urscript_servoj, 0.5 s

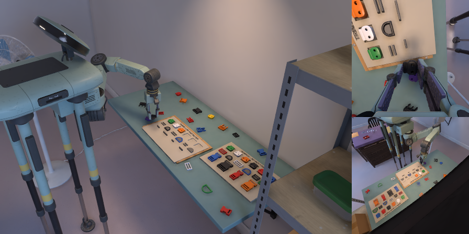R joints -56 106 75 132 68 91 34, 550 -77 68, -1 1 -100, -92 38 1, 34. Torso joints 558. Base. Camera -369 -1257 1042, 57 61 -55, 73 -68 0
servoj([-0.9746, 1.8465, 1.3163, 2.3100, 1.1933, 1.5807, 0.5932])
rq_move(184)
set_torso([0.558])
set_base([0.000, 0.000, 0.0000])

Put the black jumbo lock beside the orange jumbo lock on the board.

servoj([-0.5137, 1.8717, 1.4324, 2.0345, 1.2370, 1.5582, 0.2847])
rq_move(255)
